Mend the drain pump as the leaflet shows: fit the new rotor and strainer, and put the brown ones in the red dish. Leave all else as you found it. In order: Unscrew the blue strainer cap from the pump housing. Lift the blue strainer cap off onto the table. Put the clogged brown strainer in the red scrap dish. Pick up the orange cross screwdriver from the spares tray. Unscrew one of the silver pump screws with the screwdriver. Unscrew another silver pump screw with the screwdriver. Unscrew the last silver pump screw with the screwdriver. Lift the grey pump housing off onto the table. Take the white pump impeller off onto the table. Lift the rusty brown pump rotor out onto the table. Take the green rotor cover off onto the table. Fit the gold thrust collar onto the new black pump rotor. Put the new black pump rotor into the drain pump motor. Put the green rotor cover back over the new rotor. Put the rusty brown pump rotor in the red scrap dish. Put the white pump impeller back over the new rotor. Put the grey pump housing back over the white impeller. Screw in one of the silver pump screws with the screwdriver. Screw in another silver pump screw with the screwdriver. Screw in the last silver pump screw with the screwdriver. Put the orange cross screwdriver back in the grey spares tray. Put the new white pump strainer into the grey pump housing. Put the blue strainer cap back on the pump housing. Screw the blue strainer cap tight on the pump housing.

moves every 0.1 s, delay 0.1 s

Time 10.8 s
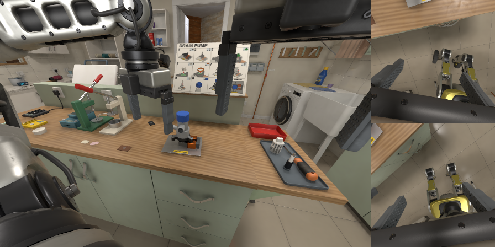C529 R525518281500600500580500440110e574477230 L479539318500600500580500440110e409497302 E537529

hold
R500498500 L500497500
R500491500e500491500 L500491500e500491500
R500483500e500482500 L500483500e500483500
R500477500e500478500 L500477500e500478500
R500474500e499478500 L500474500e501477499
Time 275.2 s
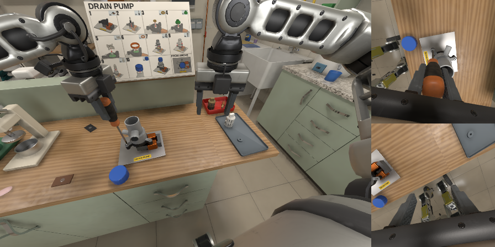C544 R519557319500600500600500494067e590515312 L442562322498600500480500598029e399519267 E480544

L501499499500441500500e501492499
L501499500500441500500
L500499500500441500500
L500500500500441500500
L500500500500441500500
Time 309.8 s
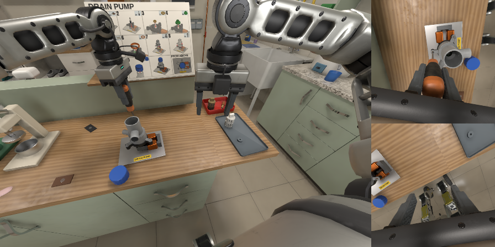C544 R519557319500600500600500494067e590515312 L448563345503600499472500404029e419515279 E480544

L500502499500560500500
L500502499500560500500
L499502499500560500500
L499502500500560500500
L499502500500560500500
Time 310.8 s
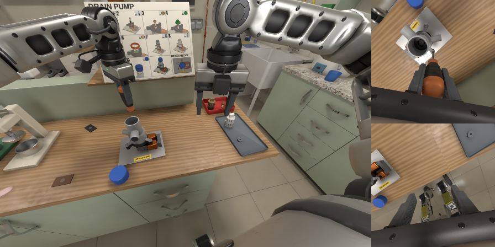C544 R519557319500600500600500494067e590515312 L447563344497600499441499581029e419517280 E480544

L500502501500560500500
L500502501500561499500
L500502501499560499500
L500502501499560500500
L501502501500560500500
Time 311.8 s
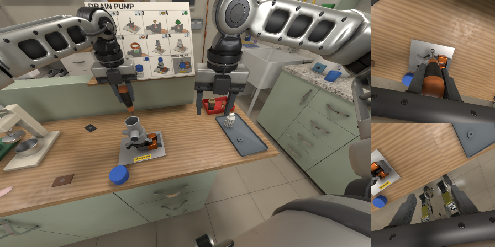C544 R519557319500600500600500494067e590515312 L447563345499600504598500521029e416519279 E480544

hold
L500497500
L500493499500497500500
L500493499500476500500
L500497499500453500500
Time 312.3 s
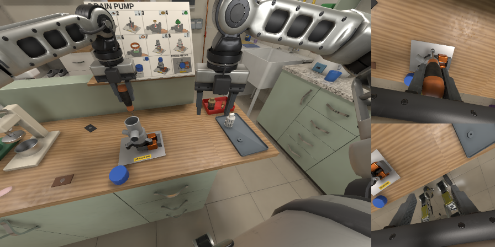C544 R519557319500600500600500494067e590515312 L447562345499600504596500527029e417518279 E480544

L500501500500443500500e504495501
L500502500500441500500
L500501499500441500500
L500500499500441500500
L500500499501441500500
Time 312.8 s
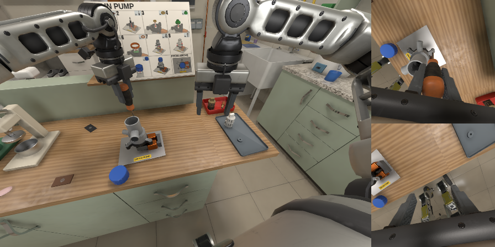C544 R519557319500600500600500494067e590515312 L447562344497600500511500599029e419516279 E480544

L500500499501441500500
L501500499500441500500
L501500500500441499500
L501500500500441500500
L501500500500441500500
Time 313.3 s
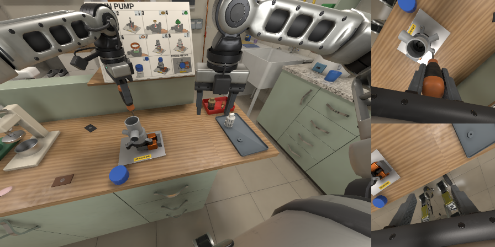C544 R519557319500600500600500494067e590515312 L448562344498600497415500553029e420516280 E480544

L501499500500441500500
L500499500500441500500
L500500501500441500500
L501500501500441500500
L501499501500441500500
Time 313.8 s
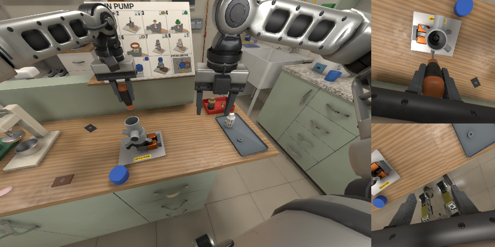C544 R519557319500600500600500494067e590515312 L448562344501600497410500457029e420515280 E480544

L500499500500441500500
L500500500500441500500e497494498
L500500501500441500500
L500500501500441500500
L499500500500445500500
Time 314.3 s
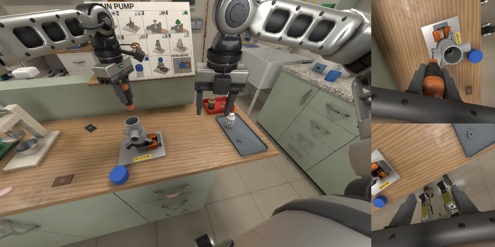C544 R519557319500600500600500494067e590515312 L448562345503600500499500400029e419513278 E480544

L499504500500466500500
L500507500499492500500
L501505500499522500500
L500503499500546500500
L500502499500556500500
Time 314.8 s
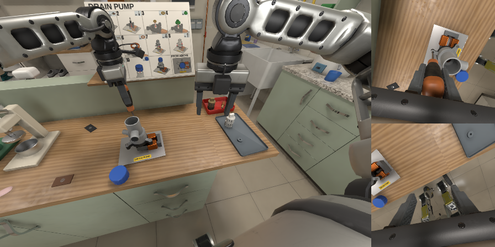C544 R519557319500600500600500494067e590515312 L448563345503600500516500401029e418514278 E480544

L500502499500558500500
L500502499500559501500
L500502499500559500500
L499502500500558500500
L499502500500558500500
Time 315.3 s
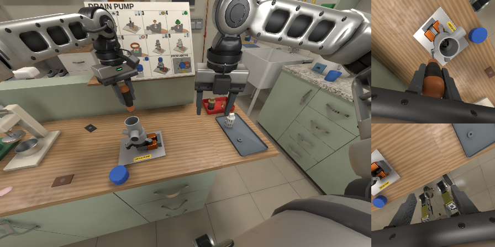C544 R519557319500600500600500494067e590515312 L448563344502600497414500448029e420516280 E480544

L499502500500559500500
L499502500500559500500
L500502500500559500500
L500502500501559500500
L500502500501559500500
